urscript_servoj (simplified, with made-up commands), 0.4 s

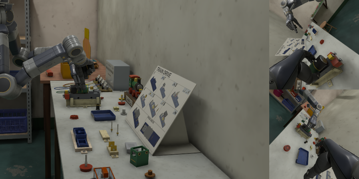R joints 59 33 -45 98 72 -93 -72, 471 -217 201, 30 14 -94, 21 96 21, 72, tips 15 -12 123, 15 106 124, 6 43 74, -10 40 67, -21 39 60. L joints 54 38 -75 88 75 -68 -76, 479 99 102, 26 -14 -95, 0 99 -15, 36, tips 15 -22 124, 23 -73 125, 6 -73 125, -10 -43 56, -22 -42 51. Torso joints 651. Base. Camera 269 -1730 517, 27 94 -22, 96 -27 5
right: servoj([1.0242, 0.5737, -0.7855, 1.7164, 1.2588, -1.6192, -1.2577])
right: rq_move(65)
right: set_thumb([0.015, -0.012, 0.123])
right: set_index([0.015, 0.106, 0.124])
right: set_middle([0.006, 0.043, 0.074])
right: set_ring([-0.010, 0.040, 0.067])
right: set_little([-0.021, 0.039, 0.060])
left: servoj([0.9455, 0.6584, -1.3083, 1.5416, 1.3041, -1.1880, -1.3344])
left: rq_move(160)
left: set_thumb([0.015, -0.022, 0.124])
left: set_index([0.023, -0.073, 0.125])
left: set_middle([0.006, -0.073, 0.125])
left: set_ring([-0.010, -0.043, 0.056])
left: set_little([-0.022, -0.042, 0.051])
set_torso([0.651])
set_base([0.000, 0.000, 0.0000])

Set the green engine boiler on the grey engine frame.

right: servoj([1.0238, 0.5726, -0.7864, 1.7135, 1.2574, -1.6171, -1.2606])
right: set_index([0.016, 0.106, 0.124])
right: set_ring([-0.010, 0.040, 0.066])
left: servoj([0.9573, 0.6530, -1.3364, 1.5199, 1.3109, -1.1611, -1.3597])
left: rq_move(200)
left: set_thumb([0.016, -0.038, 0.120])
left: set_index([0.023, -0.065, 0.123])
left: set_middle([0.006, -0.065, 0.123])
left: set_little([-0.021, -0.041, 0.051])
set_torso([0.652])
set_base([0.000, 0.000, 0.0004])
